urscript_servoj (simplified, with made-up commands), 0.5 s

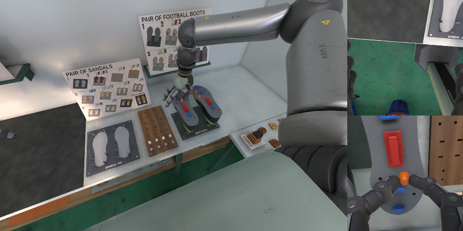R joints 114 40 -119 100 -71 17 59, 548 -234 182, 0 4 -100, 0 100 4, 9, tips 0 -15 144, 23 86 141, 0 12 146, -23 85 142. L joints -15 133 16 109 -70 37 -142, 453 424 333, 0 0 -100, 0 -100 0, 126, tips 0 76 145, 23 -74 147, 0 -74 147, -23 -74 147. Torso joints 760. Base. Head -21 53. Camera 124 -26 660, 56 -22 -80, -36 -93 0
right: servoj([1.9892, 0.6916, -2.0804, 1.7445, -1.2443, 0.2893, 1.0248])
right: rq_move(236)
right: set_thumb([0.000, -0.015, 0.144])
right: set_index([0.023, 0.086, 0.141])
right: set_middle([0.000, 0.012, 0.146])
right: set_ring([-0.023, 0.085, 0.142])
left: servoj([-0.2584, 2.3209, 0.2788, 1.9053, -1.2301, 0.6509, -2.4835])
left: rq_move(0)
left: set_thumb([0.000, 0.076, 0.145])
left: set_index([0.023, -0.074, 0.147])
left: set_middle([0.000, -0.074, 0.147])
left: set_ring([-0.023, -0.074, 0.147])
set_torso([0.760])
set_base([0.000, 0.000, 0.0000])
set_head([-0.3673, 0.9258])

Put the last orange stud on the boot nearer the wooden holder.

right: servoj([1.9524, 0.7250, -2.1236, 1.6314, -1.2259, 0.2815, 0.8819])
right: rq_move(255)
right: set_thumb([0.000, -0.009, 0.142])
right: set_index([0.023, 0.079, 0.144])
right: set_middle([0.000, 0.003, 0.143])
right: set_ring([-0.023, 0.078, 0.145])
left: servoj([-0.2565, 2.3202, 0.2781, 1.9066, -1.2308, 0.6503, -2.4834])
set_base([0.000, 0.000, 0.0002])
